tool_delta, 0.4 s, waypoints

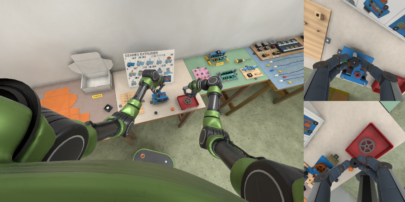R 270 828 476, -18 98 10, 88 21 -43, 16, tips 0 -18 145, 12 15 147, -12 16 146. L 43 844 518, -2 100 -2, 86 3 51, 28, tips 0 23 145, 12 -22 147, -12 -22 147. Base. Head 13 63. Camera 962, 0 89 45, 100 0 0

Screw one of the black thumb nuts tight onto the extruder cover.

R500501500500499499485t500507498i500495498m500493498 L500501500499499450490t500496500i500505500m500505500 B500500500 E499499
